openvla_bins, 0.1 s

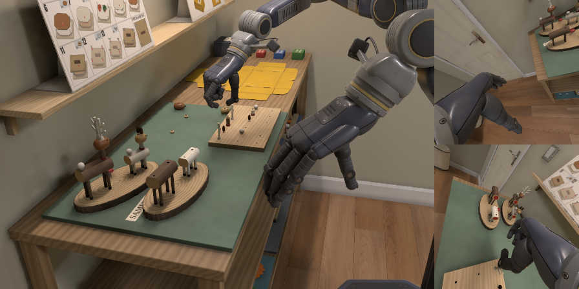R 12 -96 1120, -4 92 38, -79 21 -58, 15, tips 17 25 106, 17 67 108, 6 43 73, -10 40 65, -21 39 59. L 135 59 605, 4 89 46, 99 -9 9, 96, tips 15 12 123, 21 -106 124, 4 -106 125, -13 -107 122, -28 -104 102. Base. Camera 565, -3 -89 -45

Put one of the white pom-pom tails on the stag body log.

134 124 136 129 128 127 32 128 129 128 128 128 128 128 128 128 128 128 128 127 128 128 128 128 128 128 128 128 255 128 128 128 128 128 128 128 128 128 128 128 128 128 128 128 128 128 128
